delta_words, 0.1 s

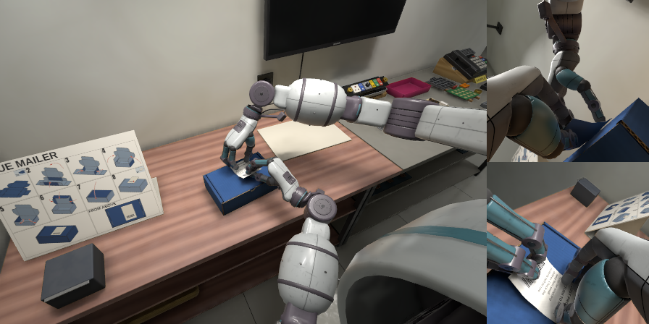R -33 599 629, 0 100 0, -81 0 -58, 30, tips 22 33 153, 30 83 154, 6 83 154. L 14 592 566, -75 46 47, 27 87 -42, 0, tips 22 -49 153, 30 -65 155, 6 -65 154. Base. Camera 697, -3 69 72, 100 4 0

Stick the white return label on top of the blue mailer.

R right 0t500500500i500500500m500500500 L right 3 near 3t500493498i500506498m500504498
